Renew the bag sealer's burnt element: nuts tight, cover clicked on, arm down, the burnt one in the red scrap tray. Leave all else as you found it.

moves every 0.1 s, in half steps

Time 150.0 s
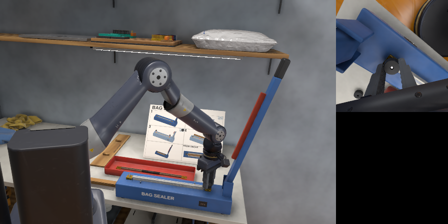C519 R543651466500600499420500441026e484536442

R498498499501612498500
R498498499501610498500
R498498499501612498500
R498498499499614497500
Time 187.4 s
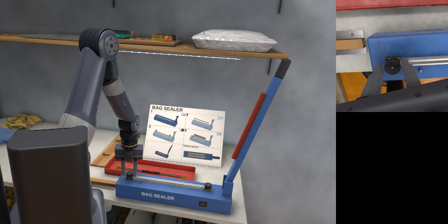C519 R462651482500600499599500515035e443517450

R500500500500390500500
R500500500502388501500
R500500500501388503500
R500498500499388502500
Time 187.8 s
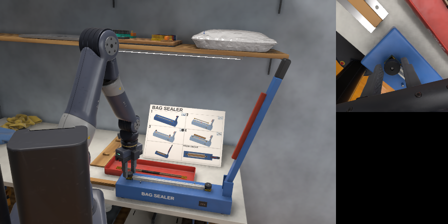C519 R462651482500600500554500584035e443517450

R500500500500388500500
R501500498500388500500
R501500498500388500500
R500498500499388502500
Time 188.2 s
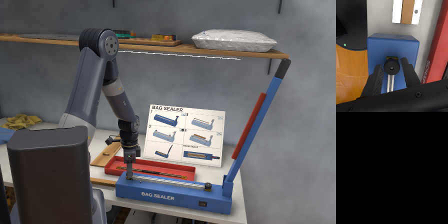C519 R462651482501600500472501596035e443517450

R498498499499388502500
R500500500500388500500
R500500500500388500500
R500500500499388502500
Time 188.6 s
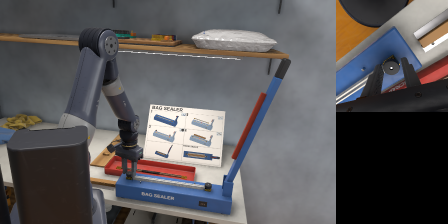C519 R462651482501600499409501541035e443517450

R500500500499388502500
R501500498499390502500
R501500498500388500500
R500500500502388501500
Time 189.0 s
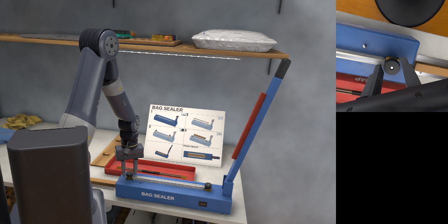C519 R462651482501600499409500459035e443517450

R498498499501388503500
R500498500500388500500
R500500500500388500500
R500500500500386500500
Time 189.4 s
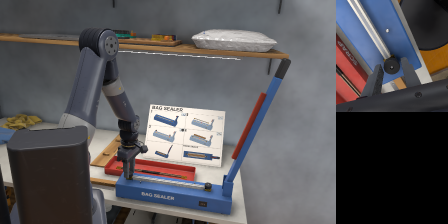C519 R462651482500600500471500404035e443517450

R500500500500394500500
R500500500500430500500
R501500498500474500500
hold
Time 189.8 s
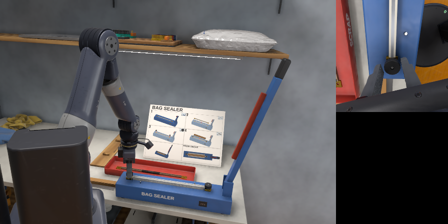C519 R462651482501600500513499401035e443517450

hold
R500498500500500500465
hold
hold
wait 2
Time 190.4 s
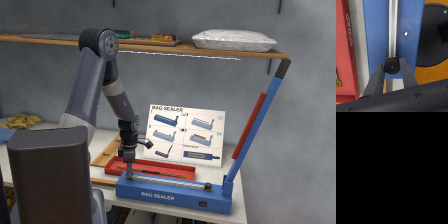C519 R462651482501600499513499401028e443517450

hold
R500500500500506500500
R500500500500544500500
R500500500500588500500
